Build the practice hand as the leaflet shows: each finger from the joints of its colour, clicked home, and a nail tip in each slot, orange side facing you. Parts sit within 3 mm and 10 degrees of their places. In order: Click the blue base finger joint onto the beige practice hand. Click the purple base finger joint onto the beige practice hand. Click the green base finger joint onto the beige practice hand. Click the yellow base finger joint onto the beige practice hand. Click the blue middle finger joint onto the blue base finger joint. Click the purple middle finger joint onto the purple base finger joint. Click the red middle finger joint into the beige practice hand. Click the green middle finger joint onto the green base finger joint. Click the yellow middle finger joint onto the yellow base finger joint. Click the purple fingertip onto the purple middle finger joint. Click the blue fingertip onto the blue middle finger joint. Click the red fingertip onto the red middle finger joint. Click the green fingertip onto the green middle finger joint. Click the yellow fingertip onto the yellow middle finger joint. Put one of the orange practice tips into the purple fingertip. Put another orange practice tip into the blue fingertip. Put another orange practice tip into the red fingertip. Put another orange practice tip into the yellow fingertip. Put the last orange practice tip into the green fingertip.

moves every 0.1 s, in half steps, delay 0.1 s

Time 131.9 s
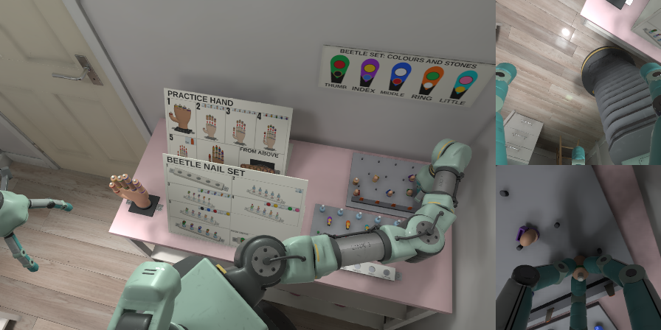C560 R615778374500600500527500404011t500489646i513508646m489507646e577710315 L364688319500600500573500568142t500582647i571459647m429459647e336645256

R482428502e509466487
R456422506500498500500
R427420513500494502500
R395424521500488502500
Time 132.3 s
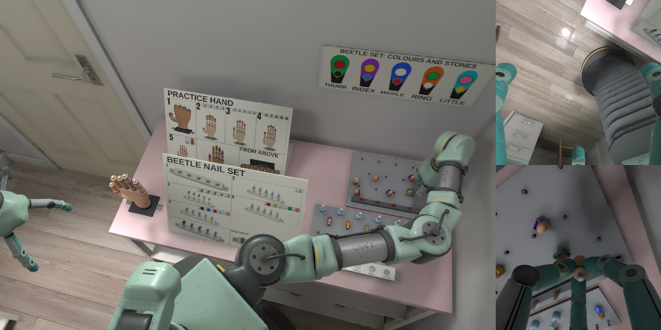C560 R613768374500600500527500404010t500489646i513508646m489507646e579705312 L364688319500600500573500568142t500582647i571459647m429459647e336645256

R370428528500484502500e503476490
R352436531500480500500
R346440532500480500500
R344444532500478500500e497484534
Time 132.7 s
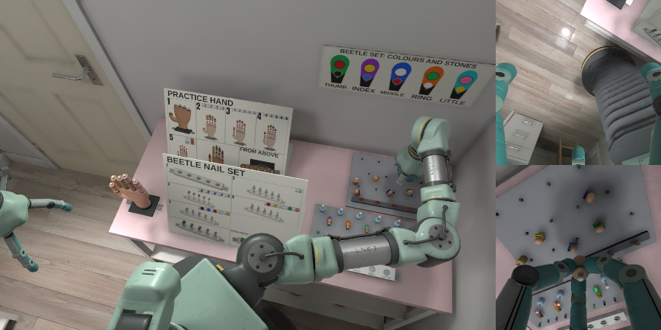C560 R593756379500600500535500406010t500489646i513508646m489507646e580700309 L364688319500600500573500568142t500582647i571459647m429459647e336645256

R344446532500478502500e493488553
R342446532500478502500e490488563
R342444532500480502500e483484580
R342444530500480502500e478482588
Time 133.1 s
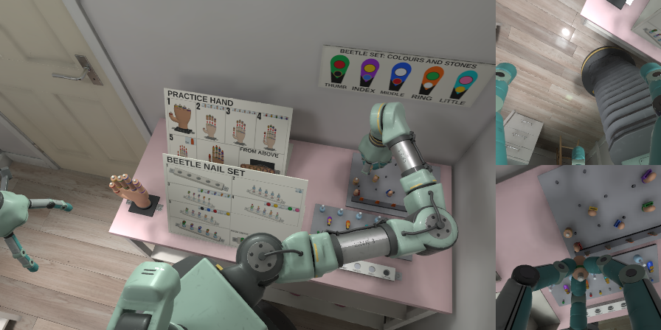C560 R566747385501600500547500412010t500489646i513508646m489507646e579697316 L364688319500600500573500568142t500582647i571459647m429459647e336645256

R344440524500478502500e470482597
R343438518500478502500
R344436510500478502500
R344434504498478500500
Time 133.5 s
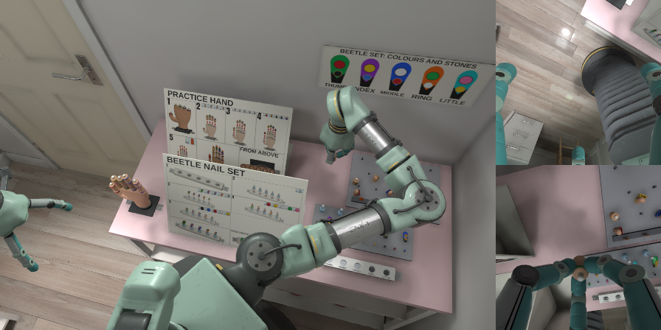C560 R539737390500600501557500418010t500489646i513508646m489507646e575694331 L364688319500600500573500568142t500582647i571459647m429459647e336645256

R345434496498478500500
R344432490498478500500
R346430484500480502500
R348428481500480502500
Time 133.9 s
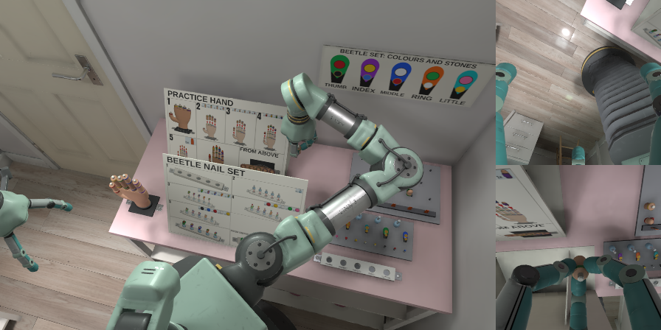C560 R513727391501600500567499426010t500489646i513508646m489507646e565689350 L364688319500600500573500568142t500582647i571459647m429459647e336645256

R348428479500478502500
R346432480500478500500
R344436480500478500500e364458598
R342444480500478500500m531483474e361442583
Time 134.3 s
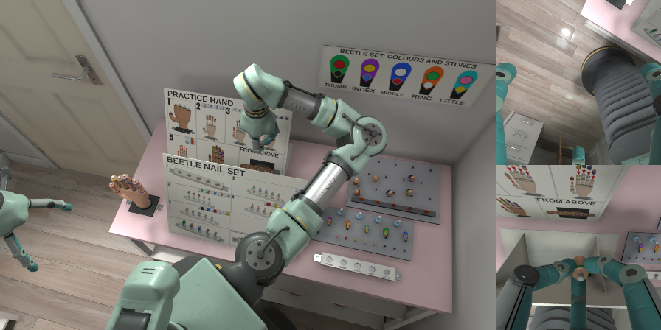C560 R486715388500600500576500435010t500489646i513508646m489507646e547685370 L364688319500600500573500568142t500582647i571459647m429459647e336645256

R339450478500478502500e354440569
R337460476500480502500e347446558
R335470476500480502500e340460548
R335480478500480500500e339474538
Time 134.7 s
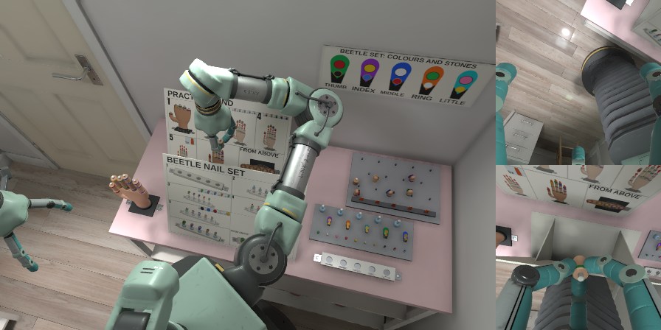C560 R455706385501600500585500447010t500489646i513508646m489507646e516673385 L364688319500600500573500568142t500582647i571459647m429459647e336645256

R333488479500478500500
R333496479500478502500
R333502477500478502500
R335508476500478502500
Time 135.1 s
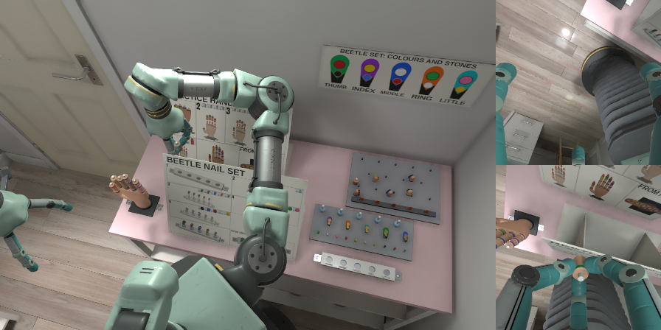C560 R430704383501600500590499456010t500489646i513508646m489507646e495670388 L364688319500600500573500568142t500582647i571459647m429459647e336645256

R335516478500478502500
R342528480500480502500
R354538481502482502500
R378552485502486502500
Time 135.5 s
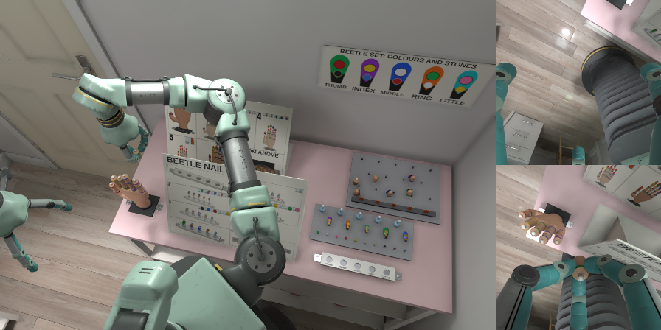C560 R402707379501600499595499468010t500489646i513508646m489507646e468669386 L364688319500600500573500568142t500582647i571459647m429459647e336645256

R407566488502490502500e411548474
R439572493e442560485
R470570497500496502500
R492552499
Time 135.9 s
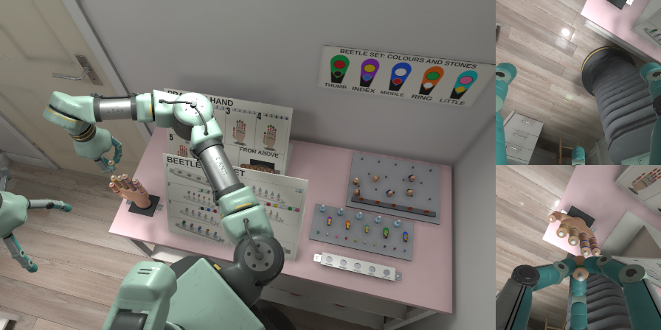C560 R384717377501600500597499475010t500489646i513508646m489507646e452675381 L363688318500600500573500568142t500582647i571459647m429459647e336645256

R502530500
Ri469483475m531484474
hold
hold
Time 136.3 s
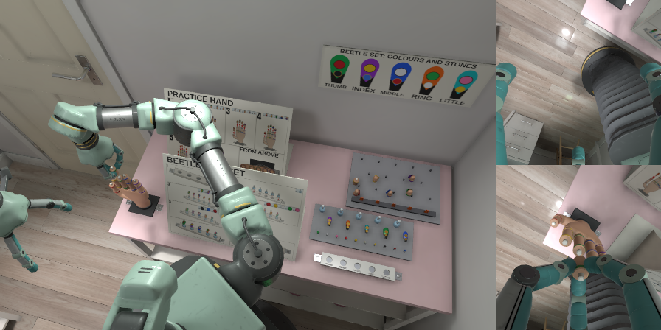C560 R382725377500600500597500476010t500489646i513508646m489507646e451681381 L364688319500600500573500568142t500582647i571459647m429459647e336645256

hold
hold
R504498500
hold
hold
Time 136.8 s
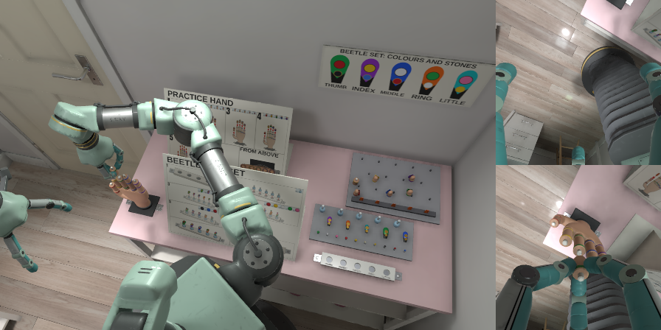C560 R382725377500600500597500476010t500489646i513508646m489507646e451681381 L363688319500600500573500568142t500582647i571459647m429459647e336645256

hold
R500512498500500496500
R498524498497502494500
R498530496t501522486
R500524498
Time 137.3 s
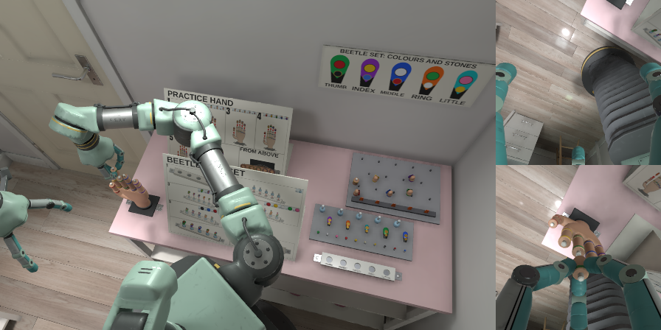C560 R382726377502600500597498475010t500489646i513508646m489507646e450681381 L364688318500600500573500568142t500582647i571459647m429459647e336645256

R502516498
R502510498
hold
hold
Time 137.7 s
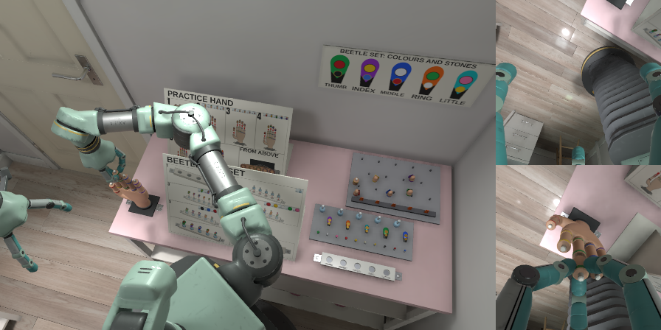C560 R382730377503600499597497475010t500489646i513508646m489507646e450684381 L363688319500600500573500568142t500582647i571459647m429459647e336645256

R502502498
hold
hold
R502508498
R502514500t501522486i469484476
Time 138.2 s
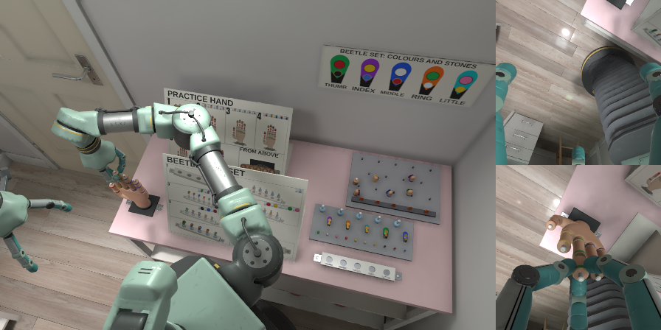C560 R382730377503600499597497475010t500489646i513508646m489507646e450684381 L363688318500600500573500568142t500582647i571459647m429459647e336645256

R502520500
R502524500
hold
R502518500500500498500
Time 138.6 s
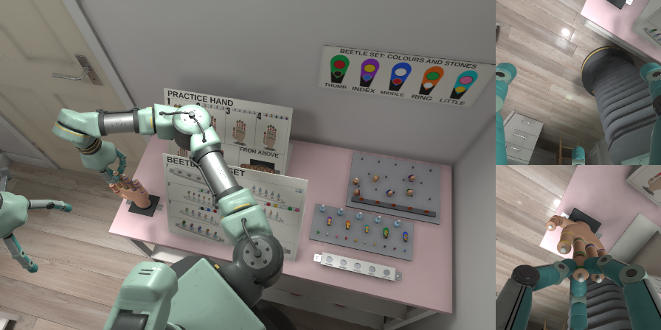C560 R382731377502600499597498475010t500489646i513508645m489507646e450685381 L364688318500600500573500568142t500582647i571459647m429459647e336645256

R502502498
R502494498
hold
R504494498
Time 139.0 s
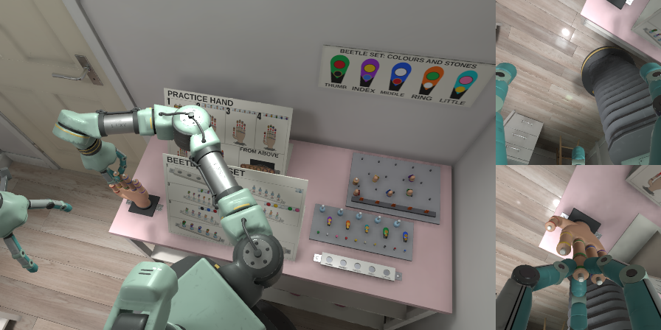C560 R382732377503600499597497475010t500489646i513508646m489507646e449685381 L363688318500600500573500568142t500582647i571459647m429459647e336645256

R504494498
hold
hold
Rt501517491i475487483m525487483
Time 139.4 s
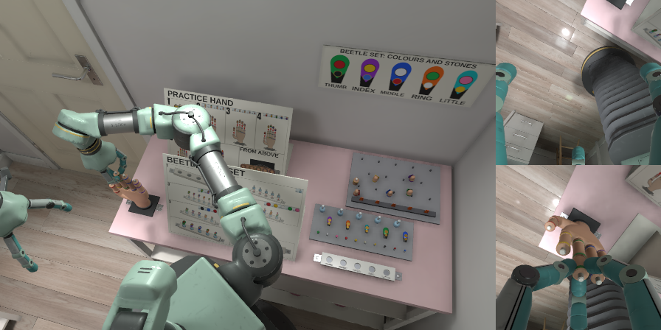C560 R382732377503600499597497475011t500489646i513508646m489507646e450685381 L363688319500600500573500568142t500582647i571459647m429459647e336645256

Rt500506497i491495495m509495495
Rt500499500i501500500m499500500
Rt500498500i501501500m499501500
Rt500497499i502501499m498502499
Rt500497499i503502499m497502499
Rt500492500i506504500m494504500
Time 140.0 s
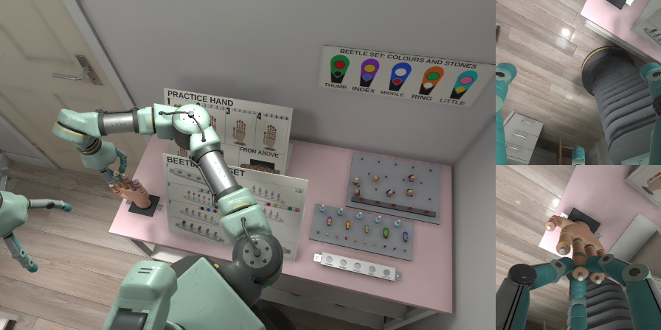C560 R382732377503600499597497475017t500485646i516509646m486509646e450684381 L363688319500600500573500568142t500582647i571459647m429459647e336645256

Ri505503501m495503501
Ri502501501
Rm498500500
R502494498
R502478498
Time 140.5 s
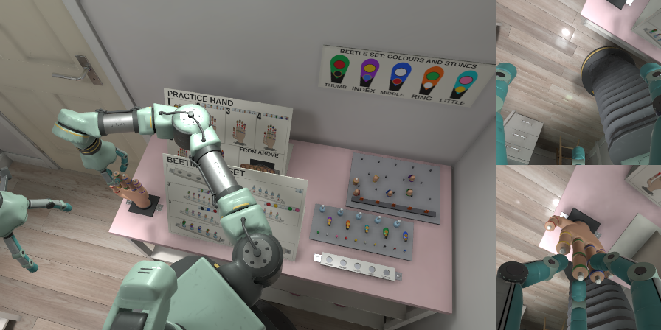C560 R382732377503600499597497475029t500478646i520512646m481512647e450684381 L363688319500600500573500568142t500582647i571459647m429459647e336645256

R504458498t500499500
R516436499
R536420501
R567412506
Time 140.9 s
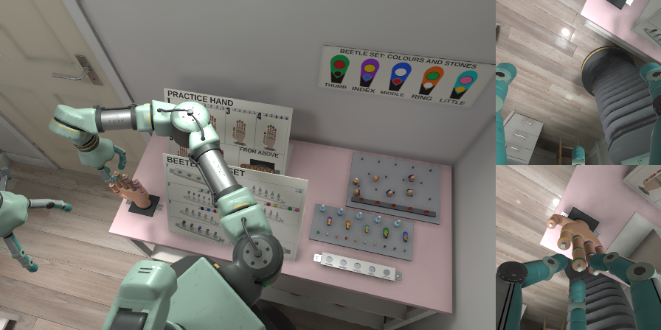C560 R382726377503600499597497475030t500477646i520512646m480511646e450680381 L363688319500600500573500568142t500582647i571459647m429459647e336645256

R595410510
R617422512e599464527
R631436510
R642452514500500500500
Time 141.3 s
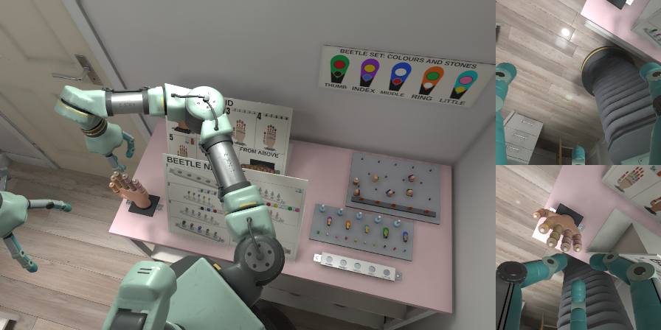C560 R396712379503600499597497475030t500477646i520512646m480511646e462671384 L363688318500600500573500568142t500582647i571459647m429459647e336645256

R652462515
R660476516
R664486514
R664494514
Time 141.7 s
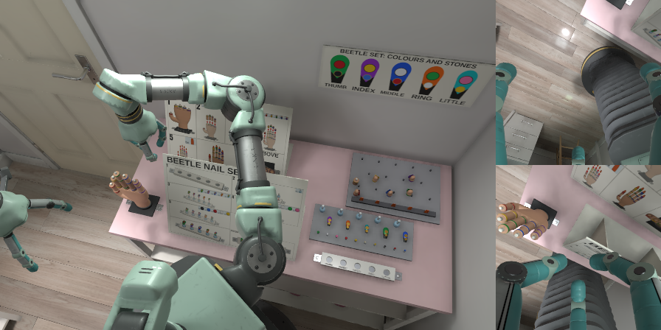C560 R421705382502600500597498475030t500477646i520512646m480511646e486669388 L364688319500600500573500568142t500582647i571459647m429459647e336645256

R662500514500500500500
R662508514
R662518514
R660526514
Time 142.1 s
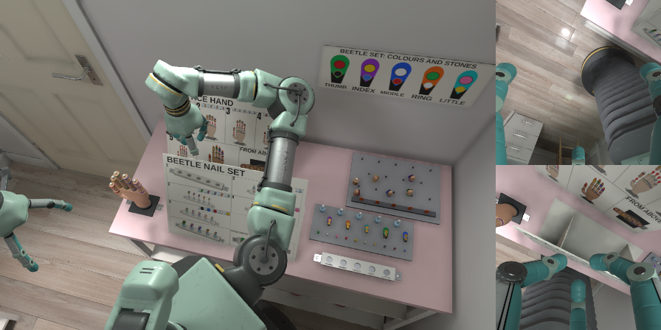C560 R449705384501600500597499475030t500477646i520512646m480511646e514671385 L364688319500600500573500568142t500582647i571459647m429459647e336645256

R656534514
R654542512500500500500
R652550513
R650558513
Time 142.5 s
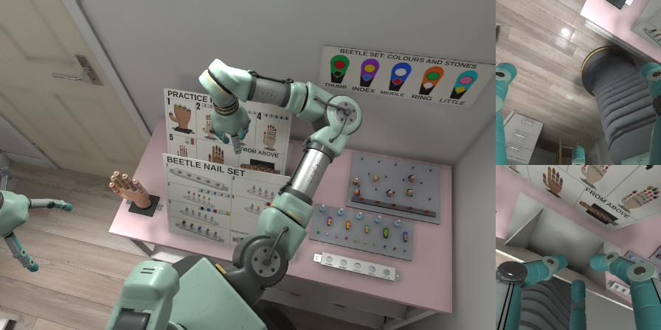C560 R476711387501600500597499475030t500477646i520512646m480511646e539678375 L364688319500600500573500568142t500582647i571459647m429459647e336645256

R648562513
R648566511e596556403 Le500502502
R648566511e591532396
R647566509e583514390
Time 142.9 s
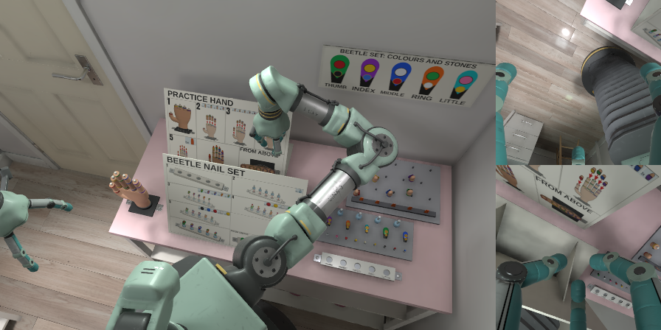C560 R501722390500600499597499475030t500477646i520512646m480511646e558690360 L364688319500600500573500568142t500582647i571459647m429459647e336645256

R645568507502500500500e569510394
R643572503e555520401
R641578500e546530406
R636586494
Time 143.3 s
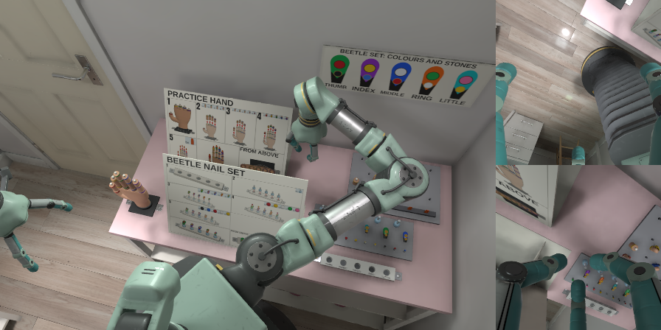C560 R526734392500600499597499475030t500477646i520512646m480511646e571693341 L364688319500600500573500568142t500582647i571459647m429459647e336645256

R633592488
R627598485502500500500
R621600483e515540438
R605602483e508546451
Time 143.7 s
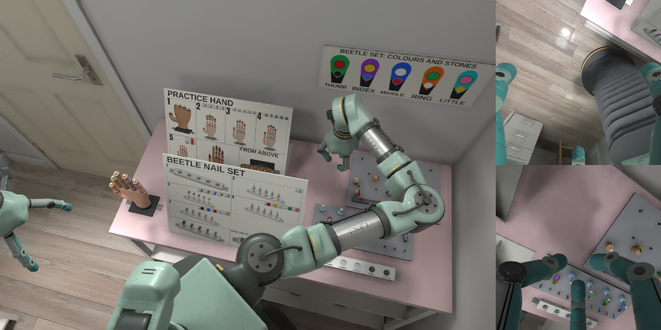C560 R549750391500600499597500475030t500477646i520512646m480511646e577698326 L364688319500600500573500568142t500582647i571459647m429459647e336645256

R587598484e501550468
R555584489
R528566494
R508538495
